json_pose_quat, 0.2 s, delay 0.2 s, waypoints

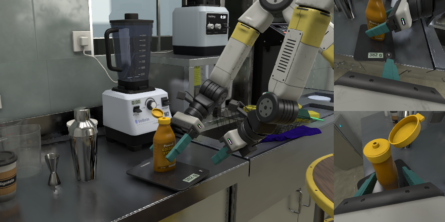R 663 -245 895, 63 45 -64, 59 -81 0, 82. L 499 -190 897, 47 -53 -70, -75 -67 0, 0. Camera 602 765 1275, 4 -97 -24, -100 -4 -1
{"right": {"position": [0.663, -0.245, 0.895], "rotation": [0.132, -0.860, -0.279, -0.406], "gripper": 0.082}, "left": {"position": [0.499, -0.190, 0.897], "rotation": [0.156, 0.842, -0.377, 0.352], "gripper": 0.000}}

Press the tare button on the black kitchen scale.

{"right": {"position": [0.651, -0.253, 0.907], "rotation": [0.134, -0.858, -0.284, -0.406]}, "left": {"position": [0.500, -0.191, 0.898]}}
